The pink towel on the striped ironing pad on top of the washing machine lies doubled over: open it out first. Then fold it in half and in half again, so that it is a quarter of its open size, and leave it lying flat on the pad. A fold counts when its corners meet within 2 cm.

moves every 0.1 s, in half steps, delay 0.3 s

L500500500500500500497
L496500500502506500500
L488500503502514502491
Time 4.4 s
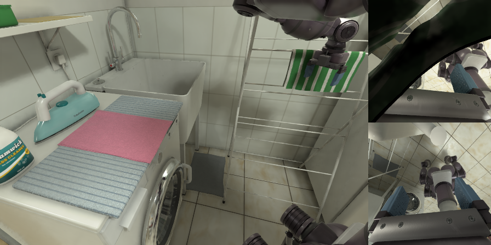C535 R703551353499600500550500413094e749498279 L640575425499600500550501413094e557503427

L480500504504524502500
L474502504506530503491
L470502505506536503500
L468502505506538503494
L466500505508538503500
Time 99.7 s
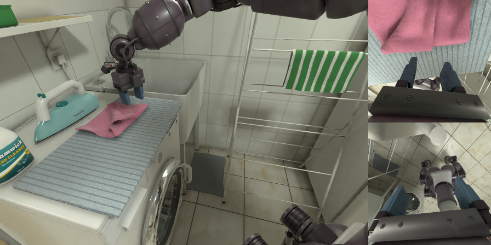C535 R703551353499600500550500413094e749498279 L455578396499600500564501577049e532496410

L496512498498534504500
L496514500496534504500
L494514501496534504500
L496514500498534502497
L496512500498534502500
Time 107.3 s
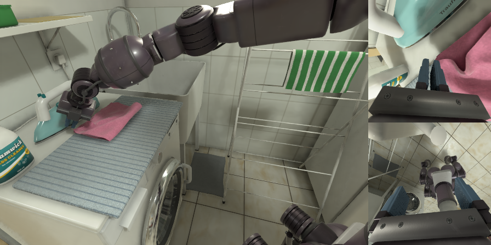C535 R703551353500600500550500413094e749498279 L404586376441581506579556526008e512519376

L550478501509476471500
L555480503509476471500
L556482503509476471503
L556488501509476471500
L556490501507474471510
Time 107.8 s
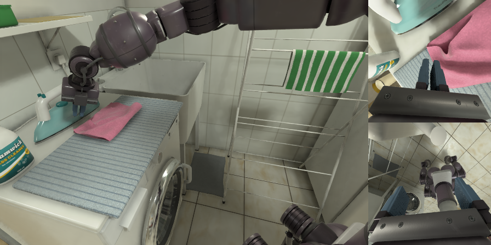C535 R703551353499600500550500413094e749498279 L415577376458591504583536543008e515508387

L558494499504470476500
L560496497502468478514
L562498496500468478500
L560500495500468480506
L556502495500468480500
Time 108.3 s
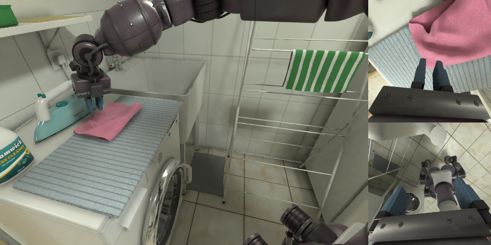C535 R703551353500600500550500413094e749498279 L430574376480598503575514564024e518501394

L552502495500472482503
L542502496499478486500e511500515
L528502499499484490500
L514502499
hold
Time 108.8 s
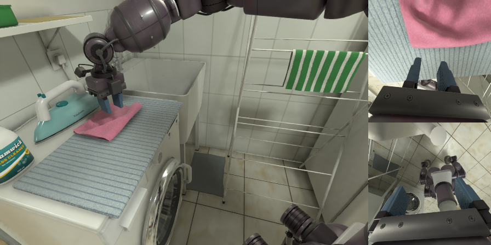C535 R703551353499600500550500413094e749498279 L445574375497600500556502583035e523497400

hold
hold
L487504515502494504500
L473508533505488510500
L458512550507482515500
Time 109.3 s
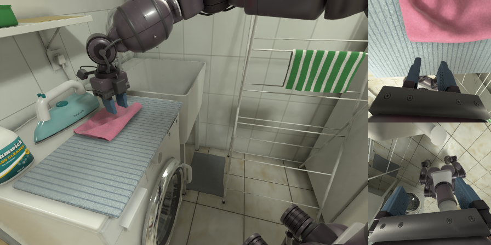C535 R703551353499600500550500413094e749498279 L447574375500600499552500585035e524497401

L447514559508476519500
L444516565510474523500
L442518566510474523500
L442522566510474523500
L444526563508476525496
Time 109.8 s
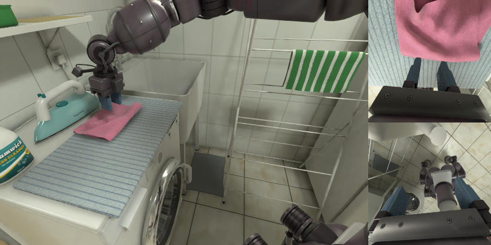C535 R703551353499600500550500413094e749498279 L438576386488599504538501592035e523500400

L447532557506476526500
L452536549504478526495
L467544533504486518500
L482548520503492510500
L491546507
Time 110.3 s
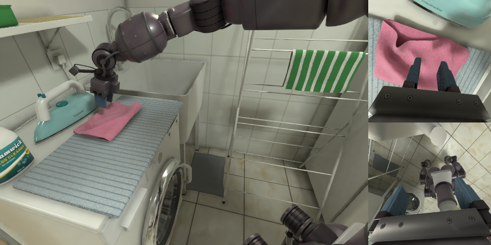C535 R703551353499600500550500413094e749498279 L424583402466594505516500599035e521509396

L496538502
L500530500
L500522500
L500512500
hold
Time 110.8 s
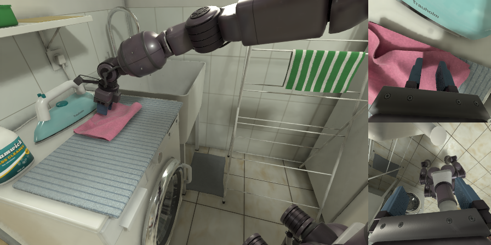C535 R703551353499600500550500413094e749498279 L420594406460592504511500599030e518521388

hold
hold
L503506510500508502500
L508506519500518502500
L511506527500522500500
L513506529500524498500
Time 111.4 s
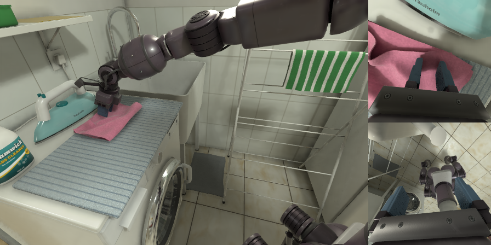C535 R703551353499600500550500413094e749498279 L420596406460592505511500599030e517523386

L513506531500524498500
L513506531500524500500
L513506529500522500500
L510506525502518498500
L507506515502510498500
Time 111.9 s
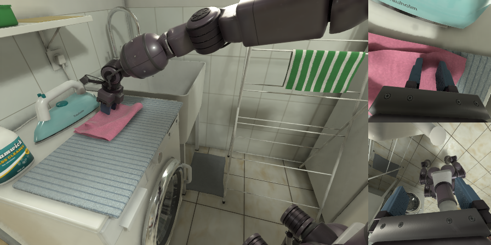C535 R703551353499600500550500413094e749498279 L422596411461591512529500596029e518521388

L505502508
L505486506
L502466504
L504446498
L513438491498500498500
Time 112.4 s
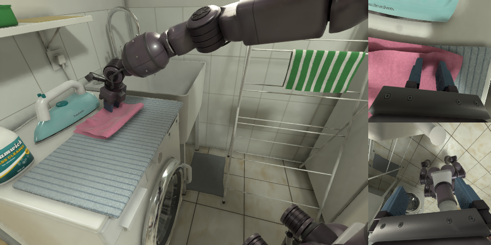C535 R703551353499600500550500413094e749498279 L424596415463591517541500591029e519520390

L531446483495500486500
L546458474490498475503
L557466463487496469500
L566468458485494467505
L566472458485496467500
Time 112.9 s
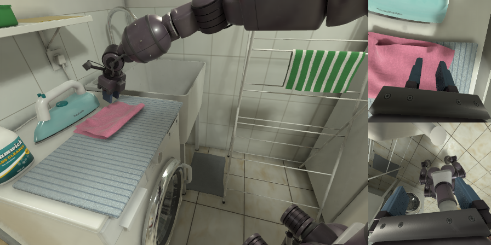C535 R703551353499600500550500413094e749498279 L427584414466593516541499591030e523508399

L561476462487496471500
L547482468490496477500
L534486479492498483500
L517492488
L506498495498500496500
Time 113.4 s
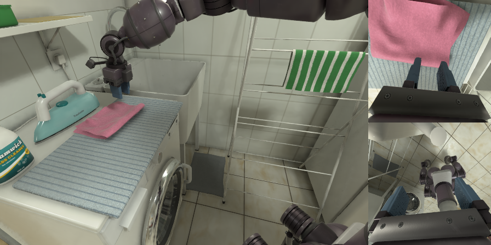C535 R703551353499600500550500413094e749498279 L443576404492600504537499593035e527498405

hold
hold
L497508492500500500510
L497518484500500500527
L494528476500502500500
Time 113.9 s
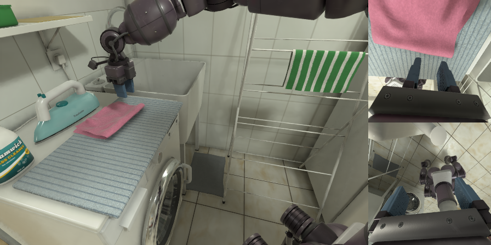C535 R703551353499600500550500413094e749498279 L448574401500600500536500593035e528496406

L493534472500504500536
L493538468
L493538470500502500518
L494536474
L496538480500502500500
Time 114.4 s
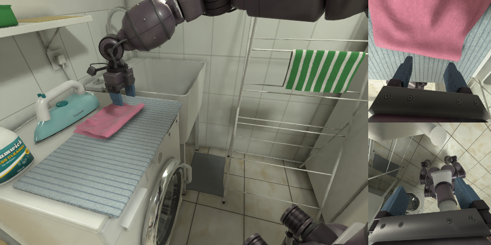C535 R703551353499600500550500413094e749498279 L446579397500600500538500593072e526499404

L499544488e493538489
L499548494e495540488
L500542500e495530488
L498532500e495520488
L500526500
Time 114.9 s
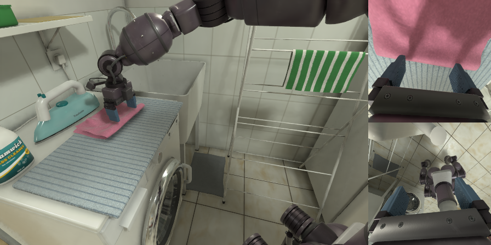C535 R703551353499600500550500413094e749498279 L445589391500600500539500592090e523507399

L504530500
L508520497
L515508493
L521508492498500498500
L525508492
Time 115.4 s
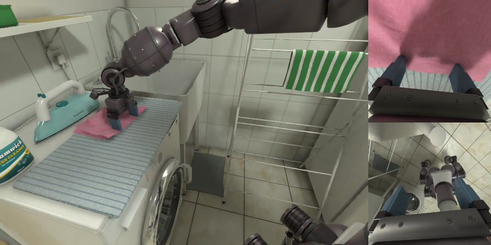C535 R703551353499600500550500413094e749498279 L445598391500600500539500592090e522512397

L527508491
L525508492
L518508494
hold
hold
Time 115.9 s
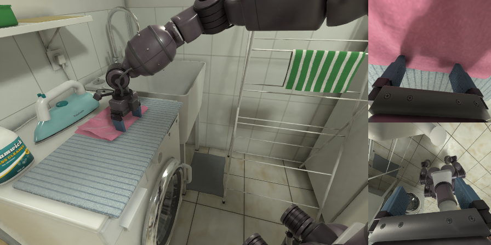C535 R703551353499600500550500413094e749498279 L450598389500600501539499592090e524510400

L506508497
L508508497
L516508495
L525508492
L533508491
L535508491
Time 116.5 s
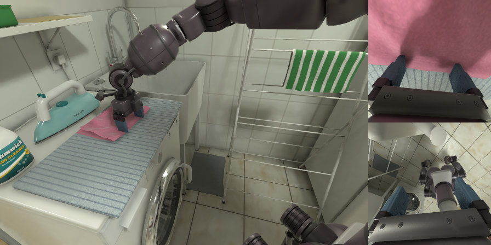C535 R703551353499600500550500413094e749498279 L451598388500600501539499592090e525509402

L533508491
L529508491
L522508494
hold
hold
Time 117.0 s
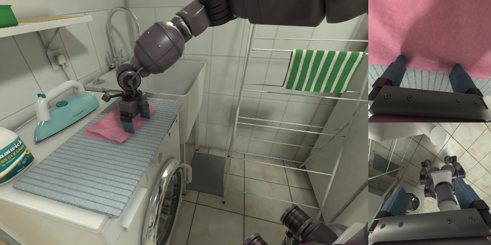C535 R703551353499600500550500413094e749498279 L458598386500600501539499592090e528505405

hold
L520508494
L535510491
L545508488
L547508488
L543508488
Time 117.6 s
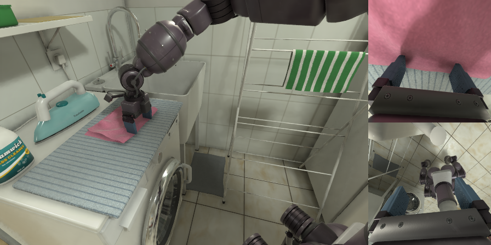C535 R703551353499600500550500413094e749498279 L460598386500600501539499592090e529503407

L537508491
L524508494
L514506497
L506488497
L504466500
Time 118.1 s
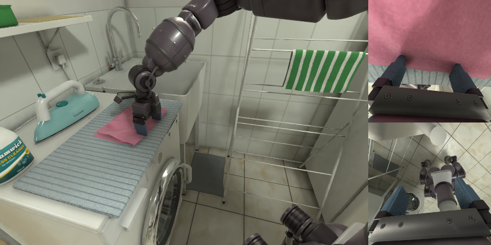C535 R703551353499600500550500413094e749498279 L470598383500600501539499592090e533499410

L496444498
L486436495498500500482
L461450490
L438468484500500500464
L420484477
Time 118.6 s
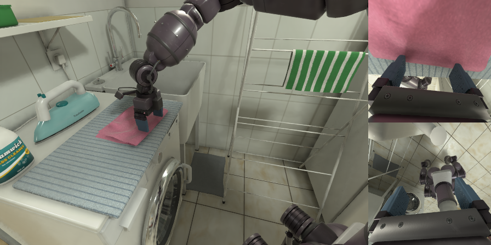C535 R703551353499600500550500413094e749498279 L471592383500600500539500592090e534494412

L409488476500500500460
L411488476500500500473
L418490477500500500480
L436492482
L455496488502500502500
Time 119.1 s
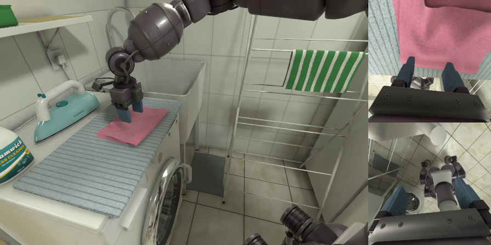C535 R703551353499600500550500413094e749498279 L454583378501600499539500592050e527498405

L478498496
hold
hold
hold
L482512504500504500491
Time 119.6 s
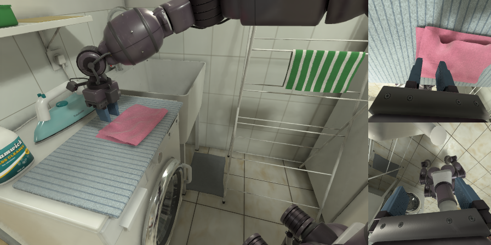C535 R703551353499600500550500413094e749498279 L440582374501600500539500592030e518505393

L467524507502506500482
L459536508504506500500
L465540507504506500500
L478544504
L490542503
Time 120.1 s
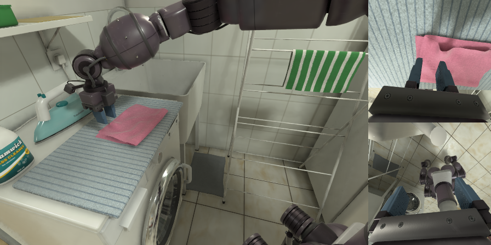C535 R703551353499600500550500413094e749498279 L435585375501600501542499591030e516508389

L498536500
L500528500
L500522500
L500518500
L499512492
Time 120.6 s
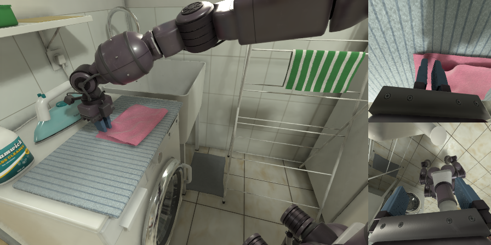C535 R703551353499600500550500413094e749498279 L431595376501600502544498590012e512518378

L497506484
L496506476
L496504476500500500513
L498504482
hold
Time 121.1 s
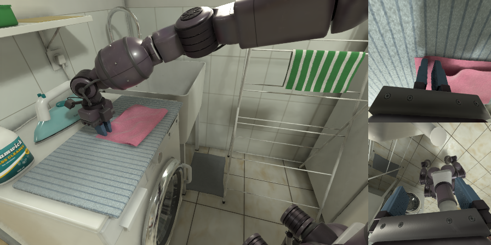C535 R703551353499600500550500413094e749498279 L431598374501600502544498590012e511520375

hold
hold
hold
L502504502500500498513
L502504504
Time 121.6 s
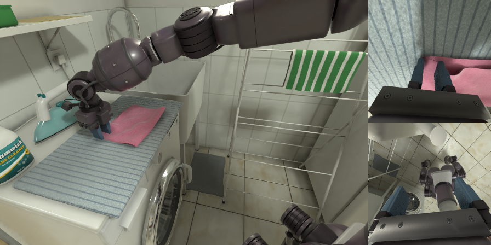C535 R703551353499600500550500413094e749498279 L430598371501600502544498590025e511520374

L505504508500502500514
L507504511
L507502515500500500513
L507502515
L508502517500500500513
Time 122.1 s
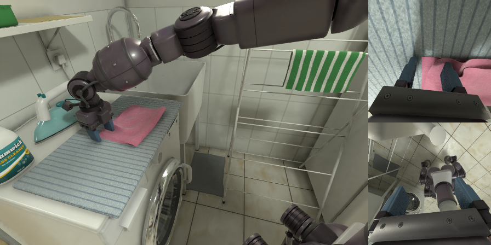C535 R703551353499600500550500413094e749498279 L431598372501600502544498590051e511520374

L508502517
L509502515500500500514
L507502515
L507502515
L507502513
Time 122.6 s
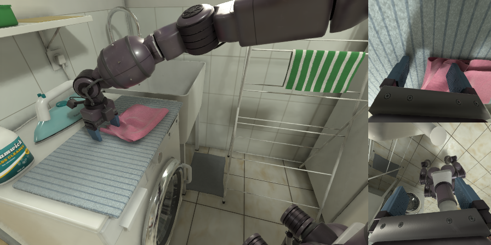C535 R703551353499600500550500413094e749498279 L432598376501600502544497590083e512519378

L507502513
L505502514
L505498510
L503482506
L502462504498500500497
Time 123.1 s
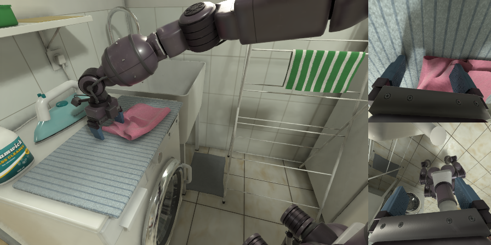C535 R703551353499600500550500413094e749498279 L434598379501600503544497590090e514518381

L504444504
L511438509500500500481
L524444522500496500500e525460552
L539456535498494500480
L550464544496494500500
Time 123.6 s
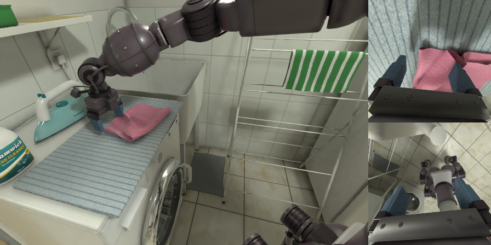C535 R703551353499600500550500413094e749498279 L435589381500600502544498590080e515513387

L552464545496494500480
L550466544498494500500
L548472540498494500491
L539480533498494498500
L526484522
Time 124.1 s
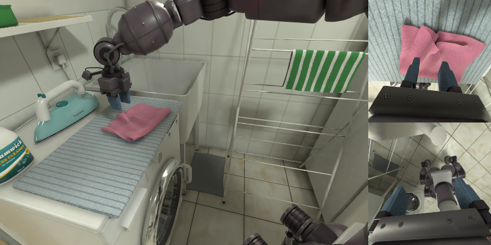C535 R703551353500600500550500413094e749498279 L447578391500600501539500592037e525501402

L511492511
hold
hold
hold
L491508493500506500496
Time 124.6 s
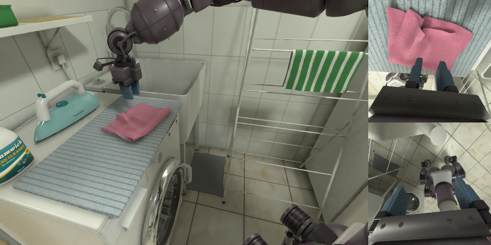C535 R703551353499600500550500413094e749498279 L454573397500600500536500593030e532493410

L480516484500516500490
L468526475500524500500
L461530471500530500484
L459534470500534500500
L459534468502534500493
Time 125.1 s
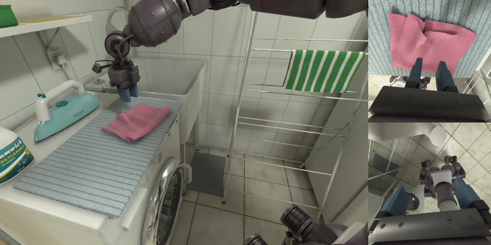C535 R703551353499600500550500413094e749498279 L451576395500600500543500590030e530495408

L461534469502532500500
L465534473500530502500
L476542482500520502500
L485548489500510500500
L494546497
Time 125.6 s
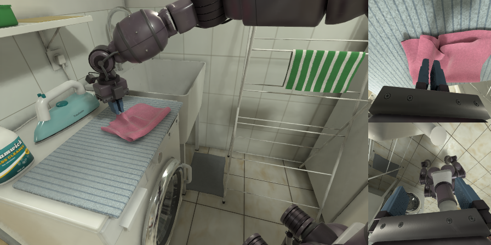C535 R703551353499600500550500413094e749498279 L441585387501600500568500573008e521505397

L498540500
L500530500
L500522498500498502500
L499512492500492502497
L498506482500484500500
